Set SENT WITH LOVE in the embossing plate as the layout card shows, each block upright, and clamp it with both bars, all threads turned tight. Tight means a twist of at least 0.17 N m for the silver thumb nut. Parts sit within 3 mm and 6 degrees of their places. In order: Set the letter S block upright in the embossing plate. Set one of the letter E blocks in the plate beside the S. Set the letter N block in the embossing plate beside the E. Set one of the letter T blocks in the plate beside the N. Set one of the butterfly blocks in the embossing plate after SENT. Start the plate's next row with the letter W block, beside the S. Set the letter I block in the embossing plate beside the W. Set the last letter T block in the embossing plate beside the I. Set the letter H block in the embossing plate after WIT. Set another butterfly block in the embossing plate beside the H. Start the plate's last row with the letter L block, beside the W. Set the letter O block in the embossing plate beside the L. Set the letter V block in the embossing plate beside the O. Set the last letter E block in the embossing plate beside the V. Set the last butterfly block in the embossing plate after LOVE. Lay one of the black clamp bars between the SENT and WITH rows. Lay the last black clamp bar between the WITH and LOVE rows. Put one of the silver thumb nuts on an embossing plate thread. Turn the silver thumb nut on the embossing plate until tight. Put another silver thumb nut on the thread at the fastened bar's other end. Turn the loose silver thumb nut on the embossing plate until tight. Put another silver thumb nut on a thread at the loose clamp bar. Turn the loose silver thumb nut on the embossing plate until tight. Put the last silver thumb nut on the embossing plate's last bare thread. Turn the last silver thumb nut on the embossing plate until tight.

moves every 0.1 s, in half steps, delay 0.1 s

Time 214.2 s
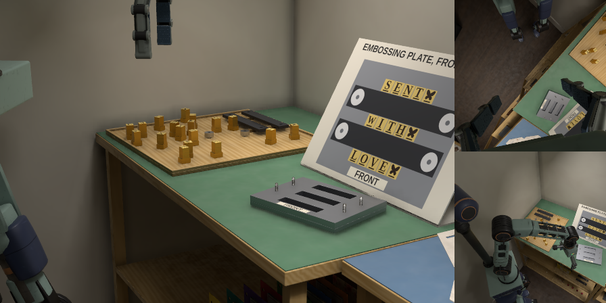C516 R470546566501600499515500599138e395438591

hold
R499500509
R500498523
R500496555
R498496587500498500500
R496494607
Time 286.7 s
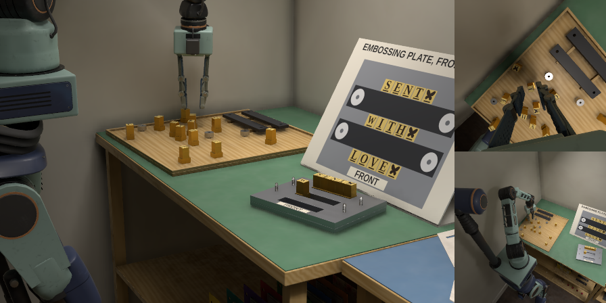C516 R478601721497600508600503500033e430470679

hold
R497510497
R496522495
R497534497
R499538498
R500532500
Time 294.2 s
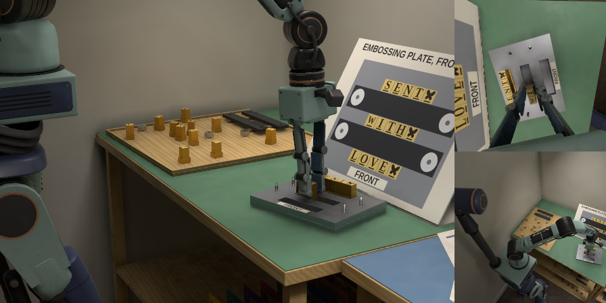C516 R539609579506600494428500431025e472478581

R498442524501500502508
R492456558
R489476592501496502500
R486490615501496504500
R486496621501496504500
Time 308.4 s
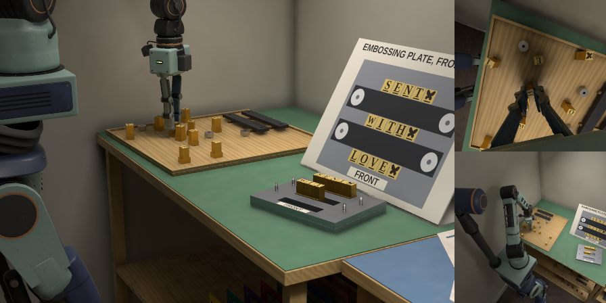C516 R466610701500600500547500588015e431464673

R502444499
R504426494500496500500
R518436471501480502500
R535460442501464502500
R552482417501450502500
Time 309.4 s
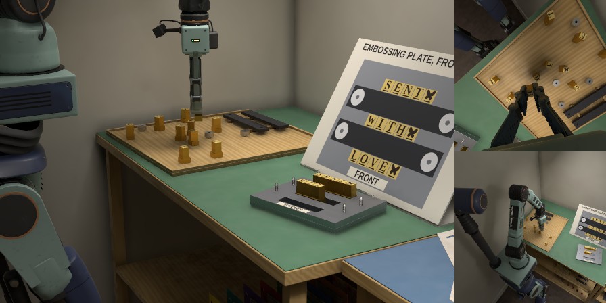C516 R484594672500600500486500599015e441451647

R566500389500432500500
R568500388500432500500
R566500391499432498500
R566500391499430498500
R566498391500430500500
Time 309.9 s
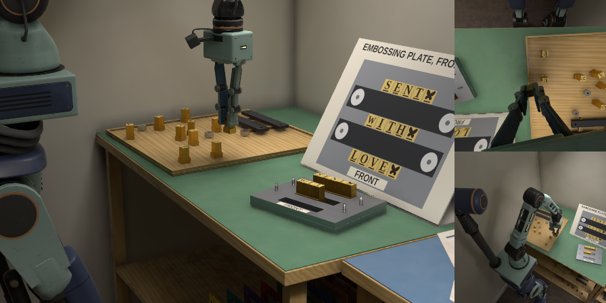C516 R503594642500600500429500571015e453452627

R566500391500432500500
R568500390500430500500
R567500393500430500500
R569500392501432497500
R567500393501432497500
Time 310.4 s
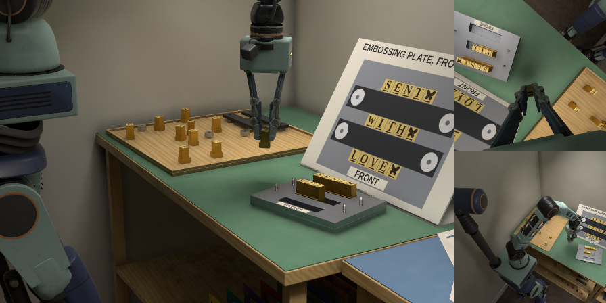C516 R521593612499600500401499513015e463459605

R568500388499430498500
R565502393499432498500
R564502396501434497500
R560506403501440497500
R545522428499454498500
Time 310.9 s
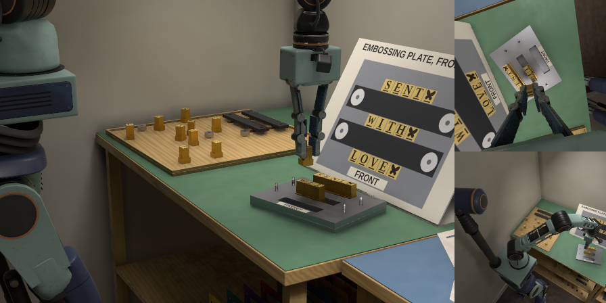C516 R539594583500600500412500452015e469472584

R529540454499470498500
R514546480499484498500
R504540494
R500526500
R501512502
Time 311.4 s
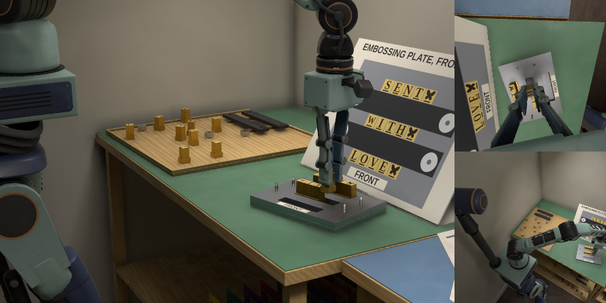C516 R547603571500600500427500431015e473484576

R500504500
R498502501
hold
hold
hold
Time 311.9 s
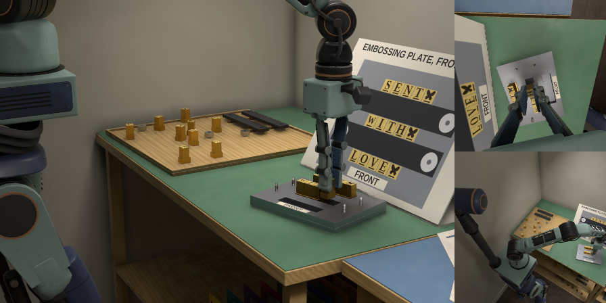C516 R546605571500600500427500431015e474485576

R497504503
R495510504
R495510504
R498510501
R500512500
R500514500
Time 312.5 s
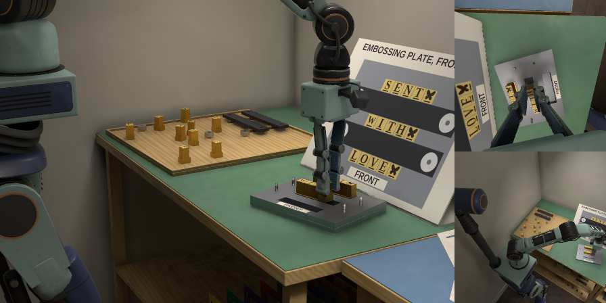C516 R546607572500600500427500431015e474486576

R499510503
R499508503
hold
hold
R499506503498498501510
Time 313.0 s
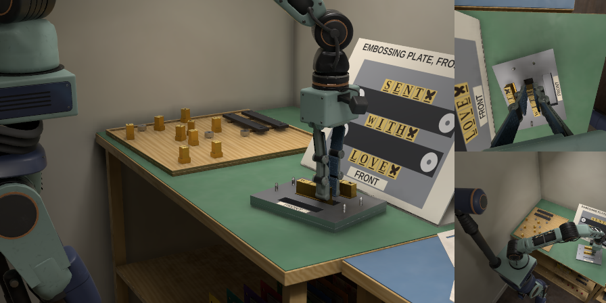C516 R546609572501600500427500432015e475487576

R499506503498498501509
R500504500500500500500
hold
R500498500
hold
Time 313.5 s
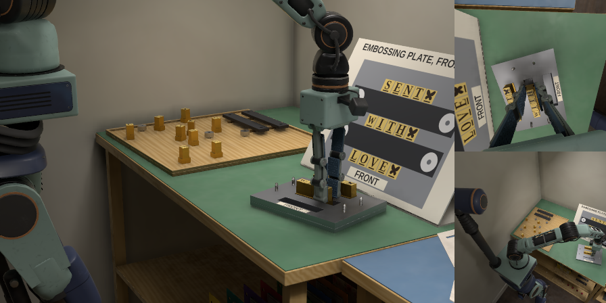C516 R545610572500600500427500431025e475487576

hold
hold
R500488500
R499472503500502500500
R495450510500508500500
R487442523500522500508
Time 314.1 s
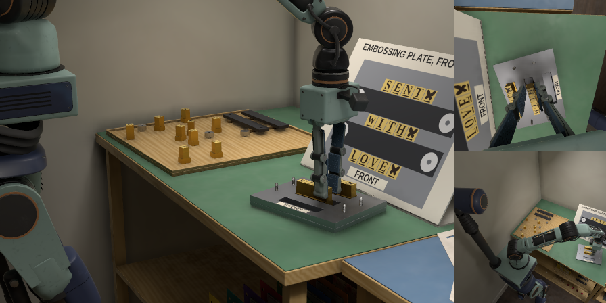C516 R545607572501600500427500432025e474485577

R471454556500550500500
R454476588500576500500
R446490607499592503500
R442496615501600502500
R441500617501604502500
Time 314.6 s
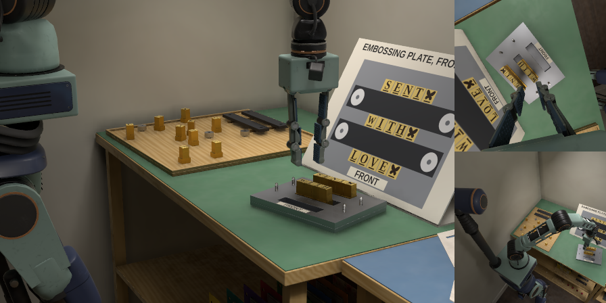C516 R536597590501600499403501477033e469470590

R441500611501602502500
R442500615500602500500
R442498615498602501500
R442498615499602503500
R442500615501602502500
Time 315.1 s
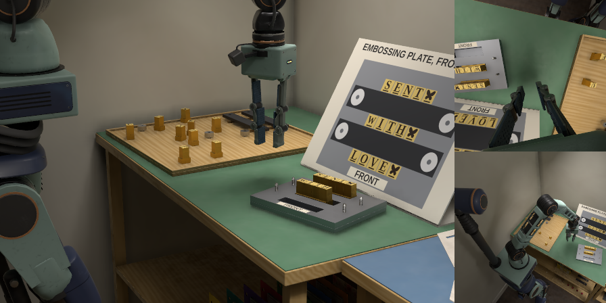C516 R520597621501600499426501567033e464459617

R442500615500600500500
R442500615500602500500
R442500615500602500500
R442500615500602500500
R442500615500600500500
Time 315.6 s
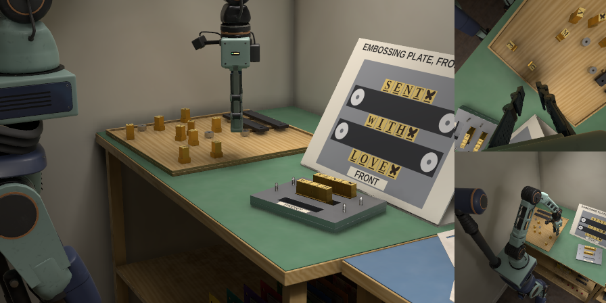C516 R504597653501600499513500599033e452456642

R442500615500600500500
R443500617502602499500
R444500614502602499500
R444504614500600500500
R446508609500592500500
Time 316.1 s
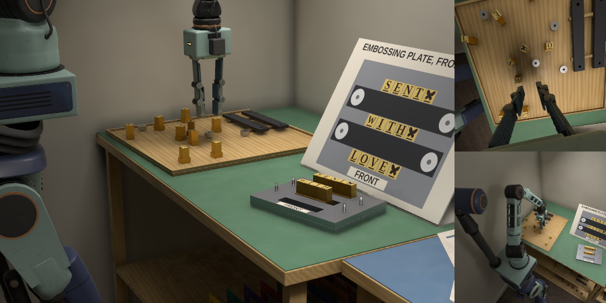C516 R488597684500600500588500547033e435459665

R457514584500574500500
R471520556502552499500
R485518530502530499500
R496510512
hold
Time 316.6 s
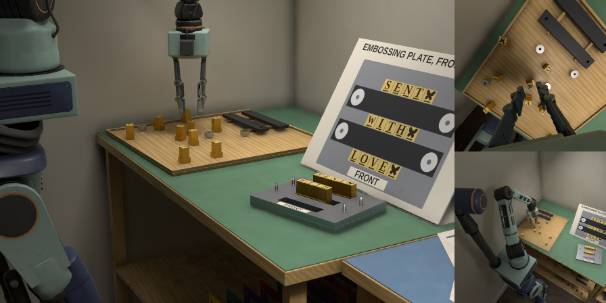C516 R477601704500600500599500490033e423467679

hold
hold
R500500500500500500500
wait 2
R500510500
R500522500
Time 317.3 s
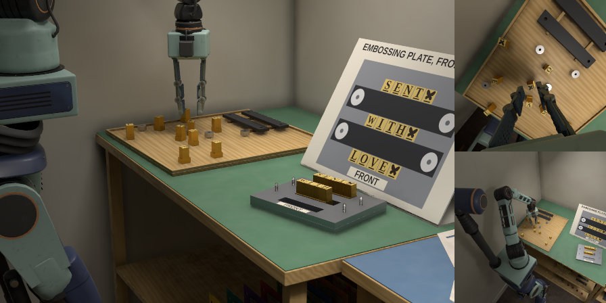C516 R477601704500600500599500489033e423467679

R500532500
R499536498
R499530498
R500520500
hold
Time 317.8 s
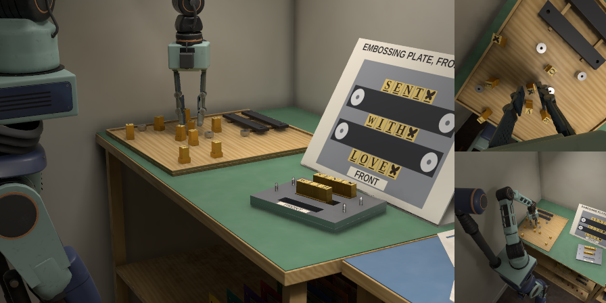C516 R477609704500600500599500489033e426471681

R500502500
R502500499500500500468
hold
R500500500
hold
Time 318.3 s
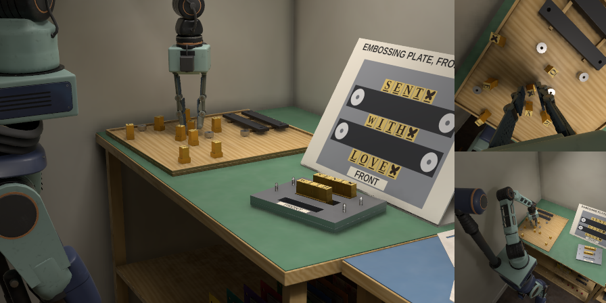C516 R477610704500600500599500489026e427472682

hold
hold
hold
hold
R500486500
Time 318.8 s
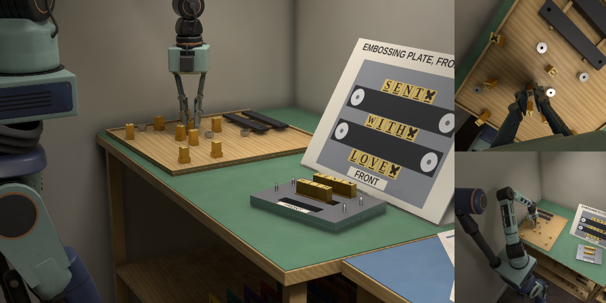C516 R477610704500600500599500489015e427472682

R500470500
R501444497500498500500
R504426492500492500500
R517436469500474500500
R531458441500450500500e521464457
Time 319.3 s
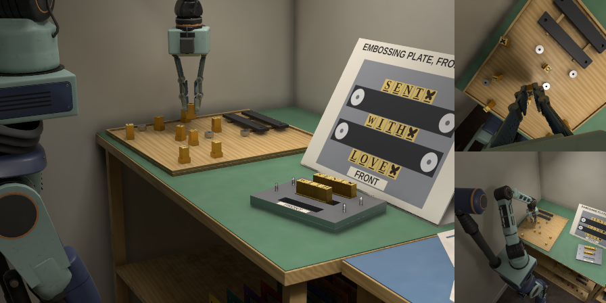C516 R478597703501600501600499494015e423465677

R546482411499426503500
R556494392499410503500
R558500385501404502500
R558498385500402500500
R558498385500402500500
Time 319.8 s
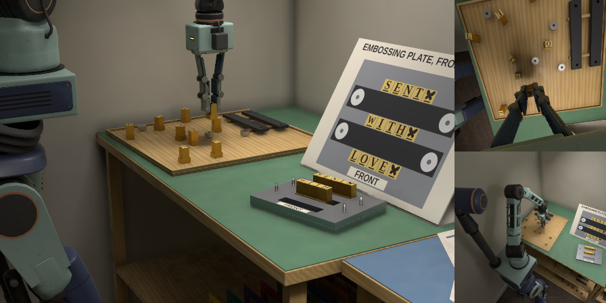C516 R492594676500600500577500564015e437457661

R560500385500402500500
R559500387500404500500
R559500387500402500500
R560500385500402500500
R561500386500402500500
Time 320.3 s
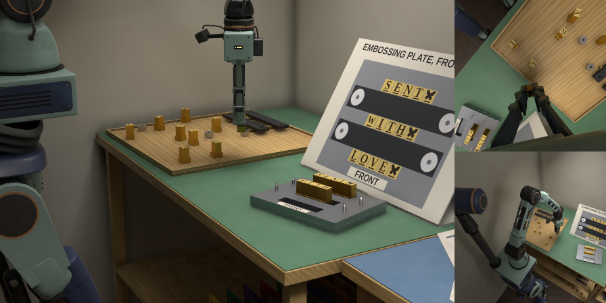C516 R508594645500600500496500600015e453455639

R560498385500402500500
R558500385500402500500
R560500385501402497500
R559500387501404497500
R559500387500404500500
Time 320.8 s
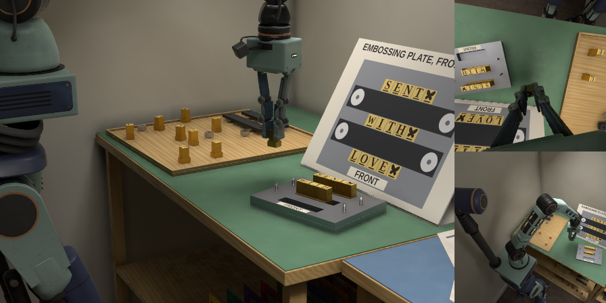C516 R525594614500600500418500557015e464459615

R559500389500402500500
R560500385501400497500
R560502385501402497500
R557502390501406497500
R553506402499414498500
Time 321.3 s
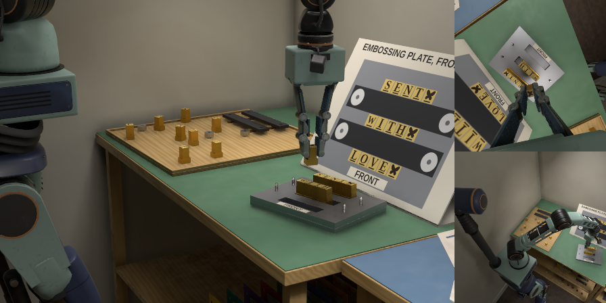C516 R541594583499600500405500470015e470471590

R540522425499434498500
R526540451499456498500
R513546477499476498500
R504540494
R501526502
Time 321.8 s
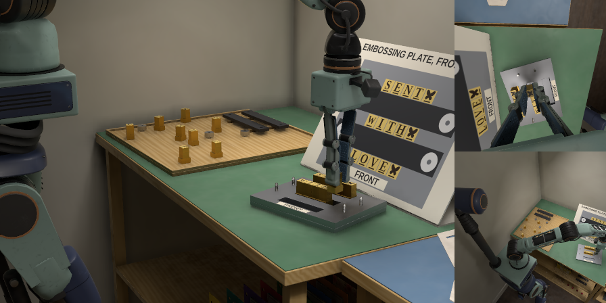C516 R549602568500600500427500431015e474486577

R501512502
R501504502
hold
hold
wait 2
R497504503
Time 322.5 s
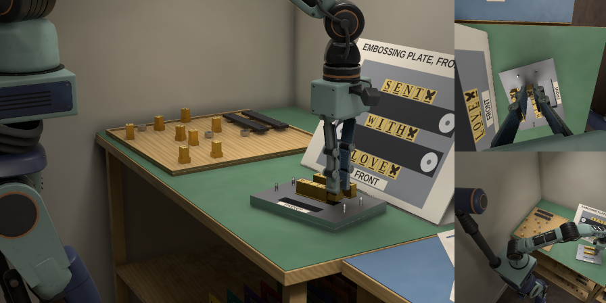C516 R549605568500600500427500432015e476488577

R493508504
R495508504
R499508503
R500512500
R500514500
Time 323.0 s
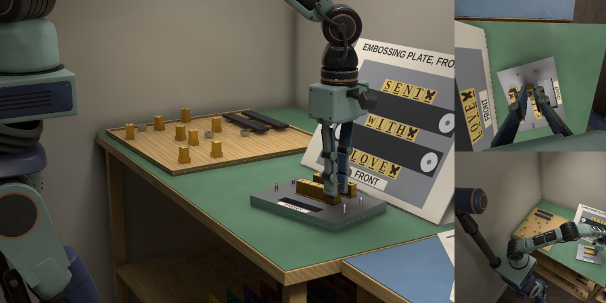C516 R549607569500600500427500432015e476488577

R500512500
R500508500
R500504500
hold
hold
R500502500500498500510
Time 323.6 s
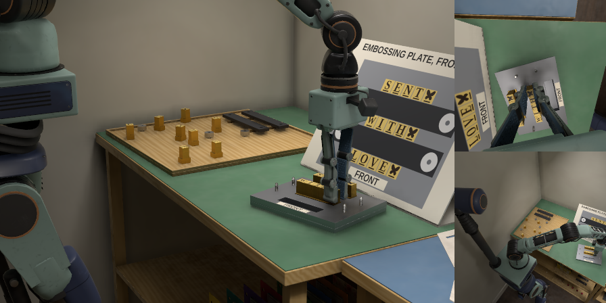C516 R549609569500600500427500432015e476490576

R500502500500498500509
hold
hold
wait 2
R500488500
R498474501
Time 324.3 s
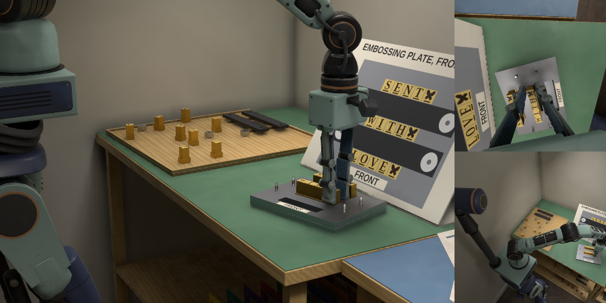C516 R549610569500600500428500431025e476490576

R494454506
R485444518500496500508
R464454544500490500500
R444474570500484500500
R428488588500480500500
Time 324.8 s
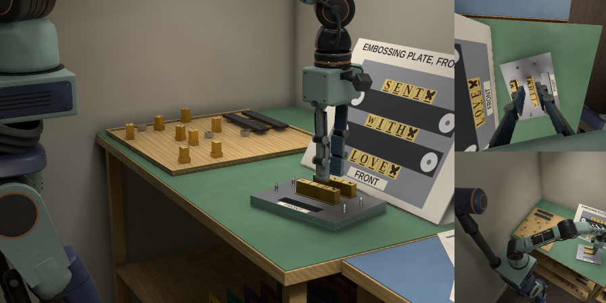C516 R545599573501600500430500429033e472479578

R423496592501480502500e472442543
R420500595501478502500e474448547
R420500595499478503500e474454543
R419500597501478502500e474458543
R420500595501478502500e477464544
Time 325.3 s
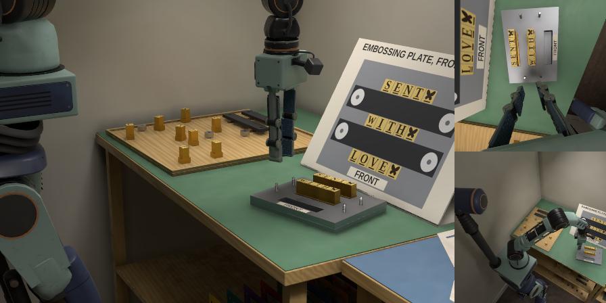C516 R524597598501600499446500416033e464464590

R422500592501478502500e479468543
R420500595501478502500
R420498595501478502500
R421500597501478502500
R422500594501478502500
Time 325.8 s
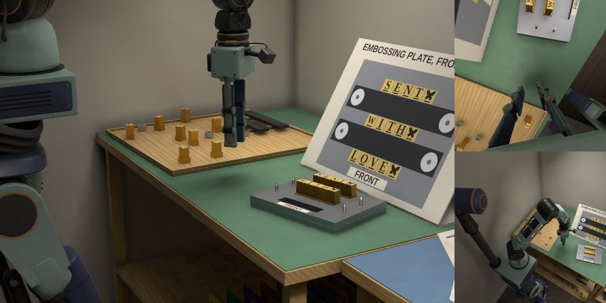C516 R502597624501600499464500407033e457454603

R420500595501478502500
R422500592501478502500
R422500594501478502500
R422500594501478502500
R420500595503478501500
